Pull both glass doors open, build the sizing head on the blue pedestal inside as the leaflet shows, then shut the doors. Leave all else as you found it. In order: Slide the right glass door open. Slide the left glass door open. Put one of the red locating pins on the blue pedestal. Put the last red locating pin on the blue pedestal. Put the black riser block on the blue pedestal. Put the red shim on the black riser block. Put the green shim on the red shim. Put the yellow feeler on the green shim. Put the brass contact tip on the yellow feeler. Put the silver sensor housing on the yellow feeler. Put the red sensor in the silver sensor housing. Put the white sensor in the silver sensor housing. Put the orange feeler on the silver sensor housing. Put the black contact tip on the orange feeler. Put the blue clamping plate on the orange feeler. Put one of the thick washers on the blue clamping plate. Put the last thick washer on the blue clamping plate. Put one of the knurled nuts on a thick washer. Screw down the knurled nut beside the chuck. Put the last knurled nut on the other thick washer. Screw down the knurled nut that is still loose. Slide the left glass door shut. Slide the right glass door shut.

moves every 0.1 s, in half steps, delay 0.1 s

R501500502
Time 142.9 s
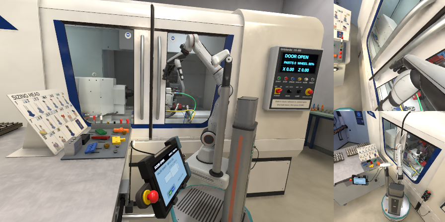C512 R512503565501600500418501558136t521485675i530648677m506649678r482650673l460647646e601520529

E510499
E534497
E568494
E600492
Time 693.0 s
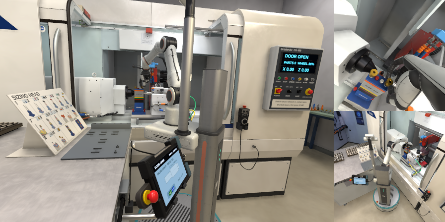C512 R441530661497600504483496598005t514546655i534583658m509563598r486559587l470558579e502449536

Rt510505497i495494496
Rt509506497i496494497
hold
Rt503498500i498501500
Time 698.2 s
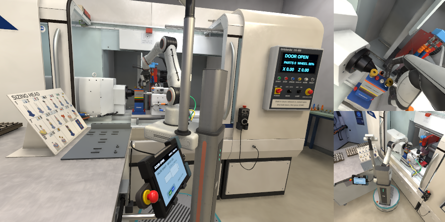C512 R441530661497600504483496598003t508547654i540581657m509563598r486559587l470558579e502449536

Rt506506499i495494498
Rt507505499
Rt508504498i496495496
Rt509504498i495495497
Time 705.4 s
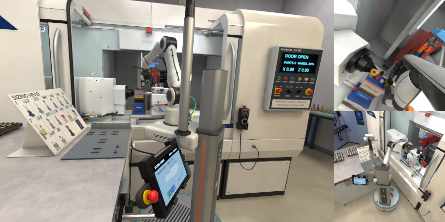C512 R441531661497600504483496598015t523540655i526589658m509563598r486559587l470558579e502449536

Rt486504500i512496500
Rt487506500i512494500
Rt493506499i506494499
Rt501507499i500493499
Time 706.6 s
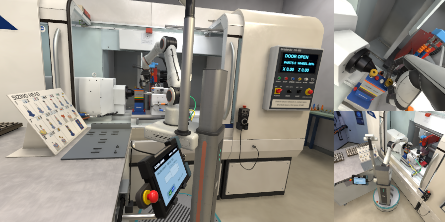C512 R441530661497600504483495598005t513546656i535582658m509563598r486559587l470558579e502449536

Rt509506497i494494496
Rt509507498
Rt507507497i498493497
Rt502498500i499502500
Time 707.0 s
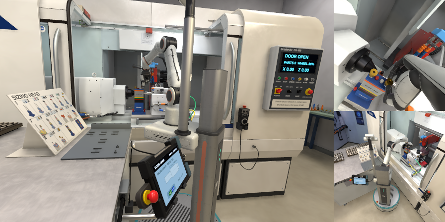C512 R441531661497600504483496598010t522543656i526585658m509563598r486559587l470558579e502449537

Rt501496500i500505500
Rt499496500i502504500
Rt493498500i506501500
Rt488502500i511497500
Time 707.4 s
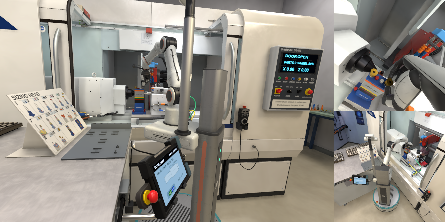C512 R441531661497600504483496598016t523539655i527589658m509563598r486559587l470558579e502449536

Rt486506500i513494500
Rt491507499i509494499
Rt498507499i502494499
Rt504508499i496492498
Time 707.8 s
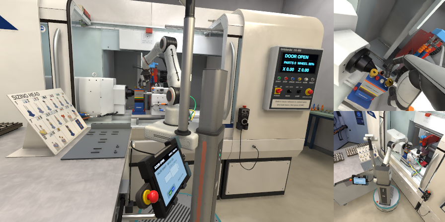C512 R441531661497600504483496598006t508545655i541583658m509563598r486559587l470558579e502449536

Rt506509498i494491497
Rt506506499i495493497
Rt507505499i496494497
Ri495495497
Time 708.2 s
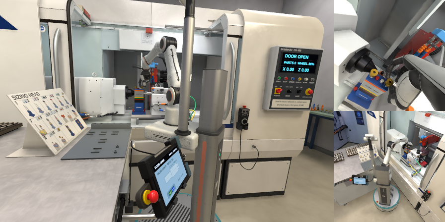C512 R441531661497600504483496598002t510548655i538581658m509563598r486559587l470558579e502449536

R501500497t508504498i494495497
Rt509504497i493495496
Rt510505497i494495496
Rt510505497i495494496
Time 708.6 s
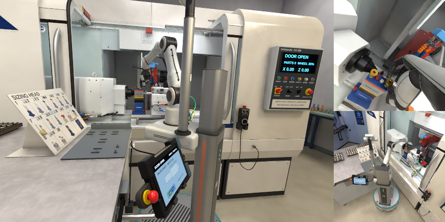C512 R441531661497600504483495598006t514546655i533583658m509563598r486559587l470558579e502449537

Rt509506498i496493497
R501498497t507507497
Rt503499500i498501500
Rt501496500i500504500
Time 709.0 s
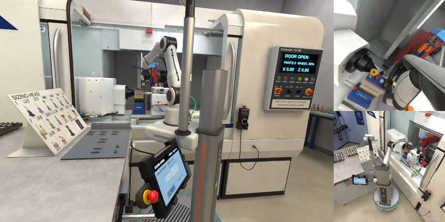C512 R441531661497600504483496598009t523543655i525585658m509563598r486559587l470558579e502449537

Rt500496500
Rt496497499i504502499
Rt490501500i509499500
Rt486504500i513496500
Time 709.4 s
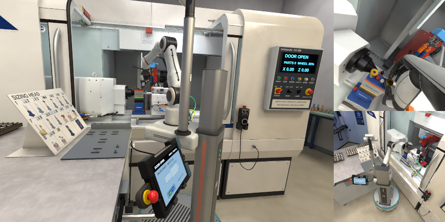C512 R441531661497600504483496598015t521539655i528589658m509563598r486559587l470558579e502449536

Rt488506500i512494500
Rt495507500i505494499
Rt502508499i498493498
Rt506509498i494491497
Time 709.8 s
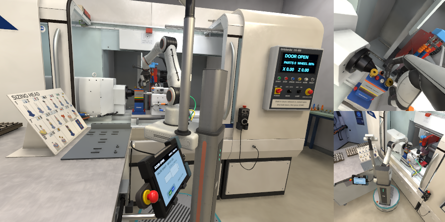C512 R441531661497600504483496598006t507545655i541583658m509563598r486559587l470558579e502449536

Rt507506499
Ri496494498
Rt507505498i496495497
Rt508504498i495495497
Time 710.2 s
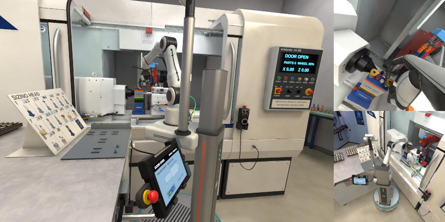C512 R441531661497600504483495598002t510548656i538581658m509563598r486559587l470558579e502449536

Rt509504498i494495497
Rt510504497i493495496
Rt510505497i493495496
Rt510506497i495494496
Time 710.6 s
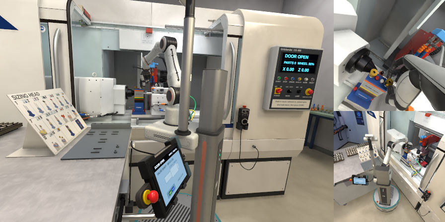C512 R441531661497600504483496598008t516544656i531584658m509563598r486559587l470558579e502449537

Rt508507497i497493497
Rt504500500i498500500
Rt502497500i499502500
Rt501496499i500504499
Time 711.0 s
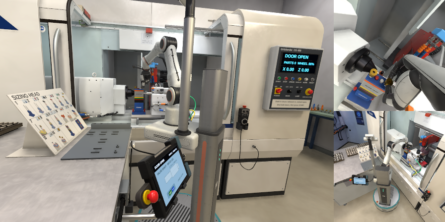C512 R441531661497600504483496598011t523542656i525586658m509563598r486559587l470558579e502449537

Rt498497499i502503499
Rt492499500i507501500
Rt487503500i512497500
Rt487506500i513494500
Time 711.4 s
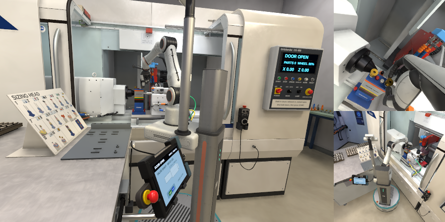C512 R441531661497600504483496598016t518539655i531589658m509563598r486559587l470558579e502449536

Rt492507500i508494500
Rt499507499i501493499
Rt504509499i495492498
Rt506509498i494491497
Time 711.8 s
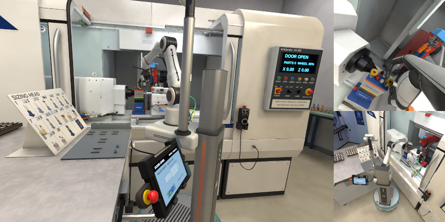C512 R441531661497600504483496598003t509548655i540581657m509563598r486559587l470558579e502449536

Rt506505499i495494498
Rt507504498
Rt508504498i496495497
Rt509504498i495495497
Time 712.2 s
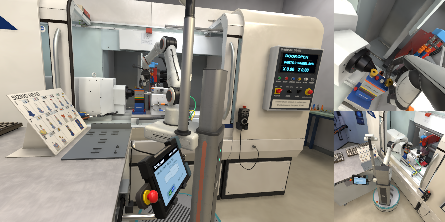C512 R441531661497600504483495598003t511548655i537581658m509563598r486559587l470558579e502449536

Rt509504498i493496497
Rt510505497i493495496
Rt509506497i494494496
Rt509507497i496493496
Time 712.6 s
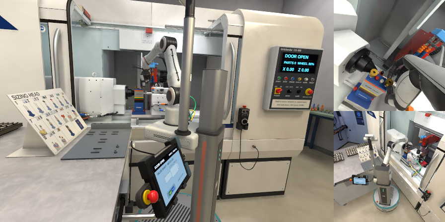C512 R441531661497600504483496598008t518544655i529585658m509563598r486559587l470558579e502449537

Ri498493497
Rt503499500i499501500
Rt501496500i500504500
Rt500496500i501504500
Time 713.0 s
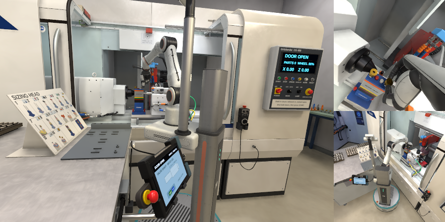C512 R441531661497600504483496598011t523542655i525586658m509563598r486559587l470558579e502449537

Rt495498499i505502499
Rt489502500i511498500
Rt486505500i513495500
Rt489506500i510494500
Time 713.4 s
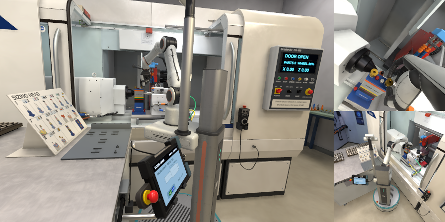C512 R441531661497600504483496598014t515541655i534588658m509563598r486559587l470558579e502449536

Rt496507500i503494499
Rt503508499i498492498
Rt506509498i495491497
Rt507506499i495493498
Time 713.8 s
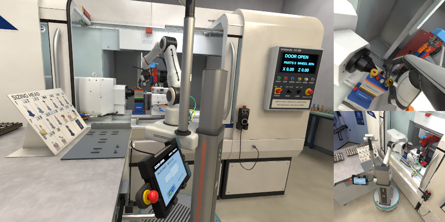C512 R441531661497600504483496598002t509549655i539580657m509563598r486559587l470558579e502449536

hold
Rt507504498i495495497
R501500497t508504497i494495496
Rt509504497i494495496
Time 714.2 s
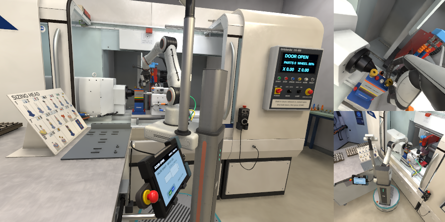C512 R441531661497600504483495598003t512547656i536581658m509563598r486559587l470558579e502449536

Rt510505497i494495496
Rt510505498i495495497
Rt509506497i495494497
Rt508507497
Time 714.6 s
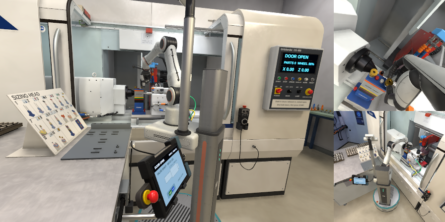C512 R441531661497600504483496598008t519544655i529585658m509563598r486559587l470558579e502449537

Rt503499500i497500500
Rt502497500i499503500
Rt501496500i500504500
Rt497497499i503503499
